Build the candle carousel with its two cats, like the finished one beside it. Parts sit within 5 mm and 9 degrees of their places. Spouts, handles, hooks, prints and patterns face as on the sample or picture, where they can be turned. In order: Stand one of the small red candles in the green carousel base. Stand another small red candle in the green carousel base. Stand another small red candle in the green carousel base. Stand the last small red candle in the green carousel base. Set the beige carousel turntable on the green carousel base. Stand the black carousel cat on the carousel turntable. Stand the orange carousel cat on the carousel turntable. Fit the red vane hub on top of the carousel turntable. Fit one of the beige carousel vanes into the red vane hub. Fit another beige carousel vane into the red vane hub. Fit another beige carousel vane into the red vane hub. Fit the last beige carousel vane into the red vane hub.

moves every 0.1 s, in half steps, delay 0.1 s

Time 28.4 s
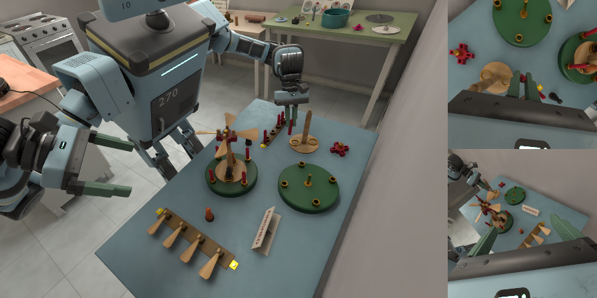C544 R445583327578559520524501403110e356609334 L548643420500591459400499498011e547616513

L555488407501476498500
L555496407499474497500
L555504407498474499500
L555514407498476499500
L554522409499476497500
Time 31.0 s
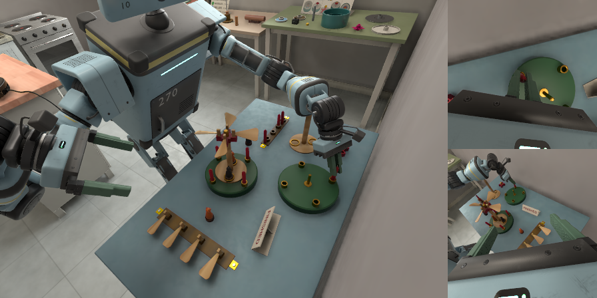C544 R445583327578559520524501403110e356609334 L576658373519591462411500455011e540613466

L502516501
hold
hold
L500516500502498501521
hold
hold
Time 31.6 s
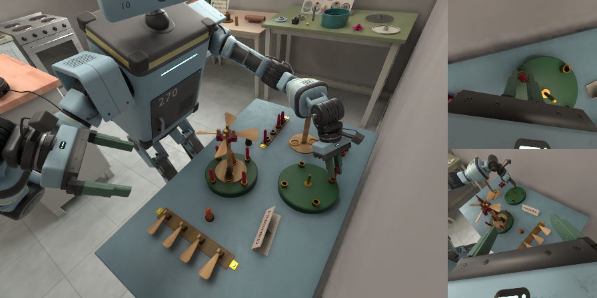C544 R445583327578559520524501403110e356609334 L576661373519591463411500455026e540614466

hold
L500498500
hold
hold
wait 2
L498480504
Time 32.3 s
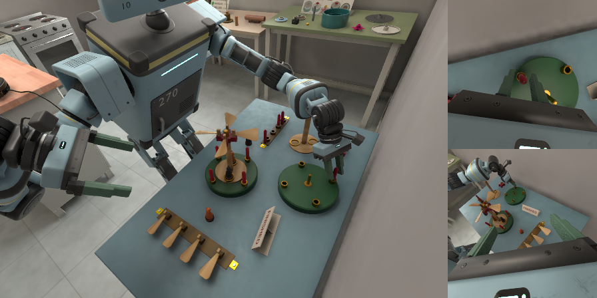C544 R445583327578559520524501403110e356609334 L576661373519591463411500455032e540614465

L495460509500502500500
L487440520500506500500
L474436536502510501500
L456452558502518501500
L440478577502528501500
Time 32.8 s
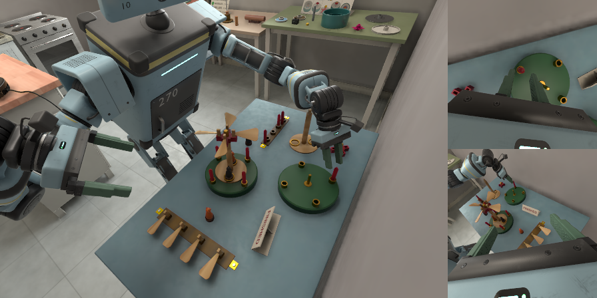C544 R445583327578559520524501403110e356609334 L573649377518591462409500458032e544612471

L430494587502532501500
L427500588501534503500
L427502588501534503500
L427502588502534501500
L427500588504534502500
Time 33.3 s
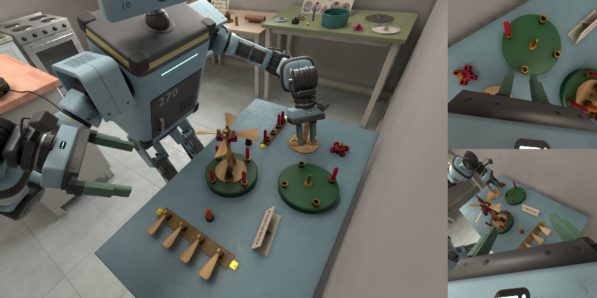C544 R445583327578559520524501403110e356609334 L555646400506591459401500486032e548616496

L429500589504534502500
L429502589502534501500
L427504588502532501500
L431510584502530501500
L440520572502528501500
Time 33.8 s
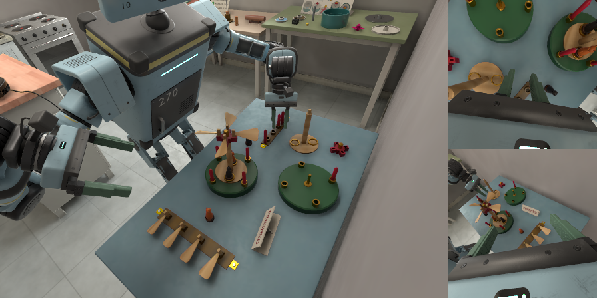C544 R445583327578559520524501403110e356609334 L537646422495592461401500514032e546615519

L459528544502520501500
L479530518502510501500
L493522505
L500510500
hold
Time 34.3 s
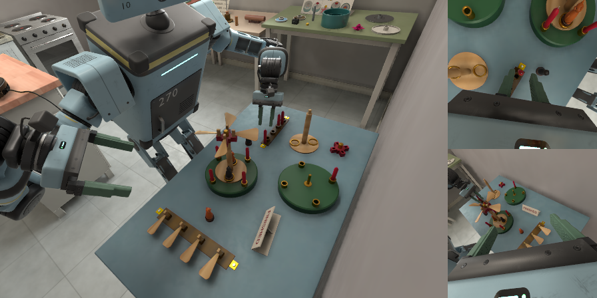C544 R445583327578559520524501403110e356609334 L526652435488592463405500531032e543615530

hold
hold
L499516497
L500534496501500503500
L498546495
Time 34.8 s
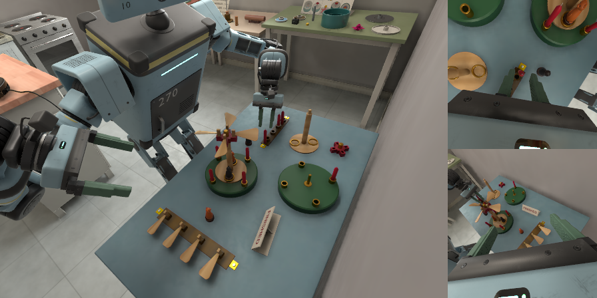C544 R445583327578559520524501403110e356609334 L526655434488592464405499531032e542616529

L498548495
L498540495
L499526497
L499514497
hold
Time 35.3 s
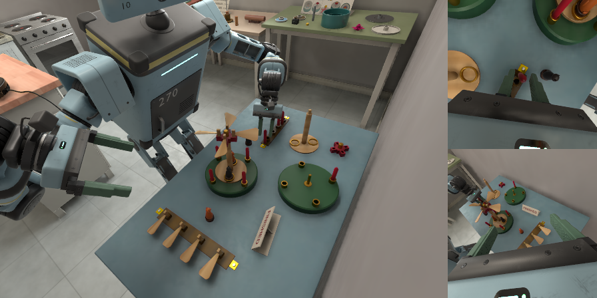C544 R445583327578559520524501403110e356609334 L526664433487592464405498531032e540621529

L500500500
hold
L500500500500500500468
hold
hold
hold
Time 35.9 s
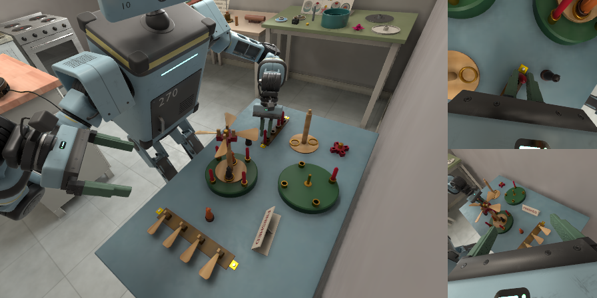C544 R445583327578559520524501403110e356609334 L526665433487592464405499531012e540621529

hold
hold
L502484501
L500468500
L500458496
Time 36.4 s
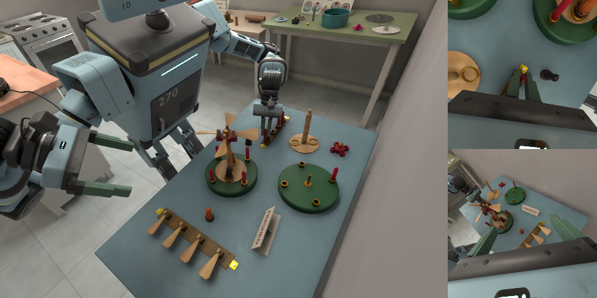C544 R445583327578559520524501403110e356609334 L526662433487592464405499531012e540620529

L502456488500498500500
L506458458500494500500
L510466429500490500500
L512476412500488500500
L513482405501488498500
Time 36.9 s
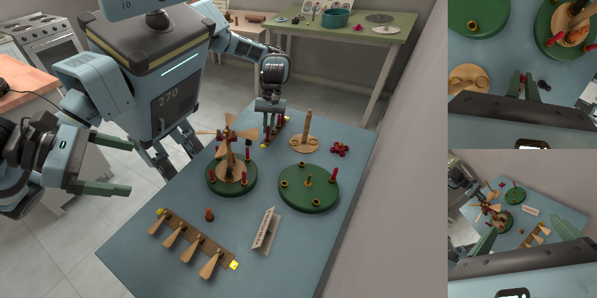C544 R445583327578559520524501403110e356609334 L527652422489592463403498526012e544620518

L512486403501486498500
L513488401498486499500
L515488402498486499500
L514486404498486499500
L514486404498486499500
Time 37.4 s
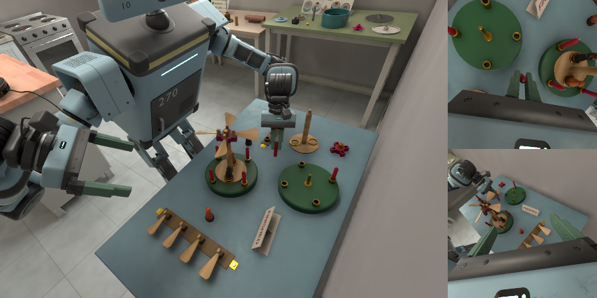C544 R445583327578559520524501403110e356609334 L531648395494592462401499513012e545621490

L514490404500486500500
L514502413501488498500
L510514429499490497500
L507524456
L505526482
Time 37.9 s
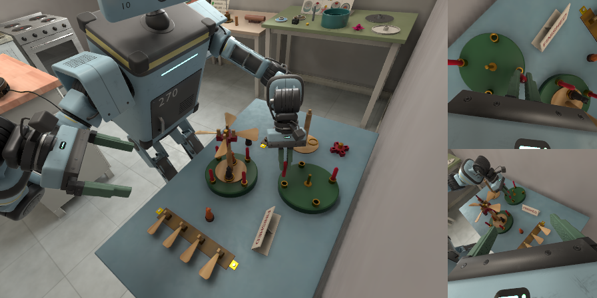C544 R445583327578559520524501403110e356609334 L534649372499593462400500503012e540617468

L502520496
hold
hold
L500500500
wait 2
L502506501500498500500
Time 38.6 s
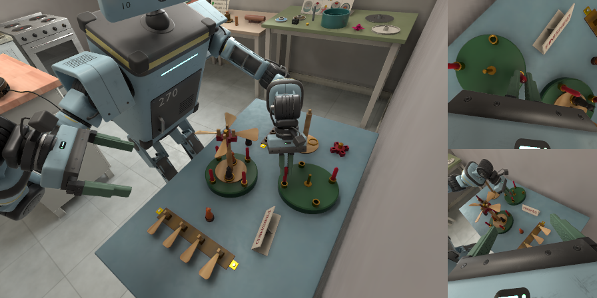C544 R445583327578559520524501403110e356609334 L535652371499592462400500503012e538618466

L502512501
L502514501
L500512500
L500516500
L500520500
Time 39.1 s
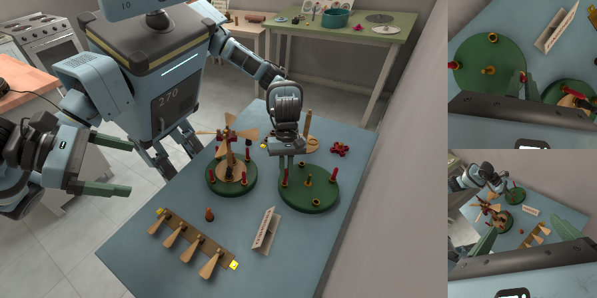C544 R445583327578559520524501403110e356609334 L535655371499592462400500502012e538619467

L500522500
L500522500
L500524500
L500522500
hold
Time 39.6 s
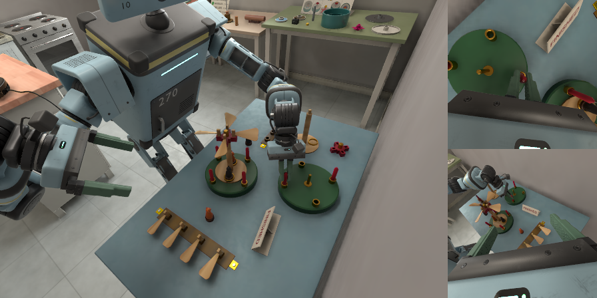C544 R445583327578559520524501403110e356609334 L535660371500592462400500502012e537621468

hold
L500512500501500503520
hold
hold
hold
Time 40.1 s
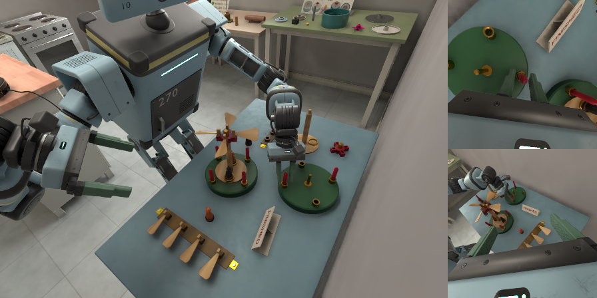C544 R445583327578559520524501403110e356609334 L535661371499592462400499502032e537622468

hold
hold
hold
L501484503
L501464507
L501442516
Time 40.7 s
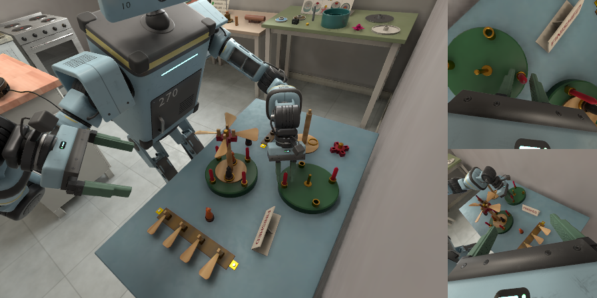C544 R445583327578559520524501403110e356609334 L535660371499592462400499502032e537621468

L501430528501502498500
L506434553501508498500
L508450579502512501500
L512464594501514503500
L512472599500516500500
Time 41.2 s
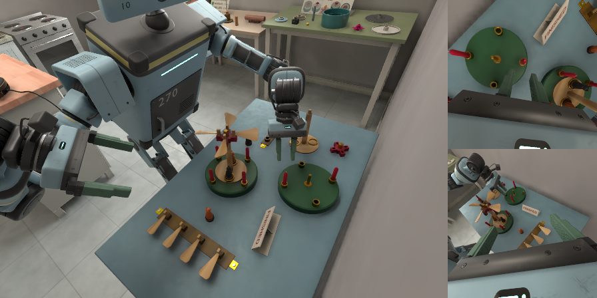C544 R445583327578559520524501403110e356609334 L536644382497593462400500507032e544616476

L511478600500516500500
L511484600502516501500
L510490602502516501500
L512496603502516501500
L512502603502516501500
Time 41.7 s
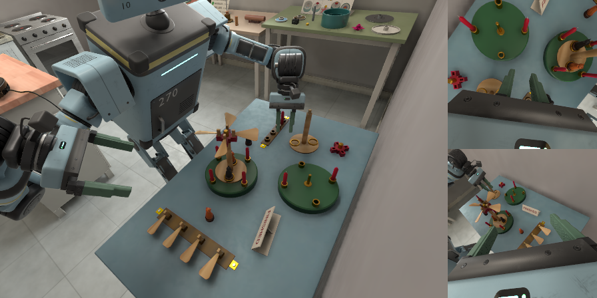C544 R445583327578559520524501403110e356609334 L539638410492592463402500521032e549614502

L512506603500516500500
L512514603500516500500
L511520600502516501500
L510524598502516501500
L512528594500516500500
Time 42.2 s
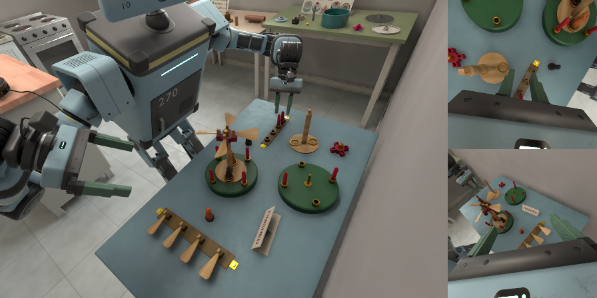C544 R445583327578559520524501403110e356609334 L542640438486593465407500536032e545609531

L510536584500514500500
L507542569502510501500
L505540543502506501500
L502532517500504500500
L500520504
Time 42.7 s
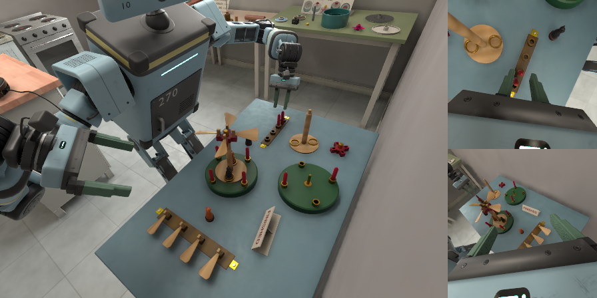C544 R445583327578559520524501403110e356609334 L544649458482593467411499546032e536600551

L500510500
hold
hold
hold
L499516497
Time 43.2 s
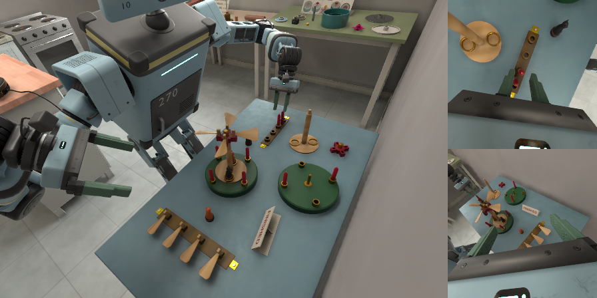C544 R445583327578559520524501403110e356609334 L544652459482593467412500547032e536601552

L498534495502500501500
L497544494
L497546494
L497538496
L499526497
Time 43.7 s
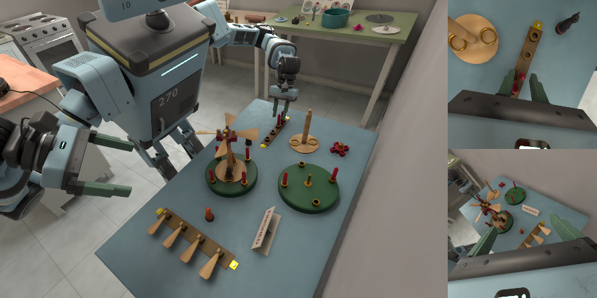C544 R445583327578559520524501403110e356609334 L544661458482593468412499547032e536605550

L499512497
hold
L500500500
hold
L500500500500500500468
hold
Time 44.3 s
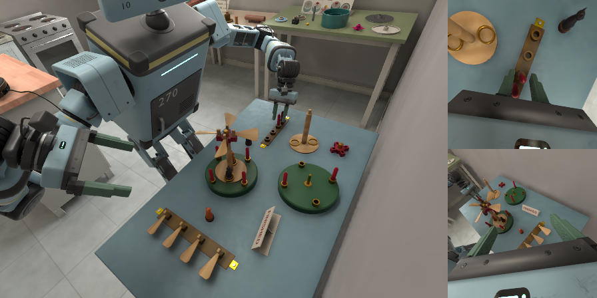C544 R445583327578559520524501403110e356609334 L543665457482593468412499547032e535607549

hold
hold
hold
hold
L500484500
L500466500
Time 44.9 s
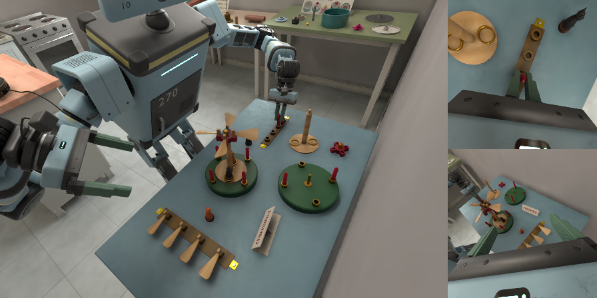C544 R445583327578559520524501403110e356609334 L543664457482593468412499547012e535607549

L501454494500498500500
L502446483500494500500
L507442456500486500500
L512440430500478500500
L515448411500474500500
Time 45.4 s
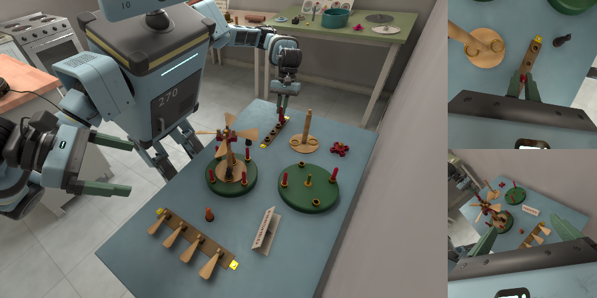C544 R445583327578559520524501403110e356609334 L545650450484593466408499540012e538606546

L517456403500472500500
L517466398498470499500
L518474397499470497500
L518486397501470498500
L519496395498470499500
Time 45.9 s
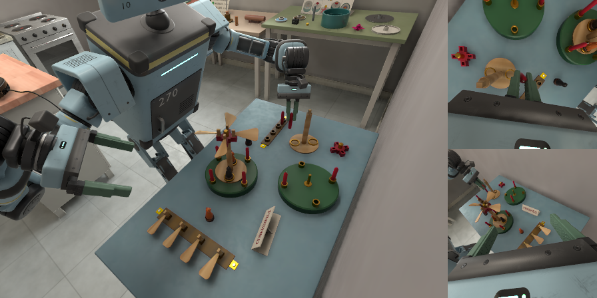C544 R445583327578559520524501403110e356609334 L549640423495593464401499513011e547614519

L518508397498470499500
L517520398498470499500
L516534409498474499500
L514544426498478499500
L508542455500486500500
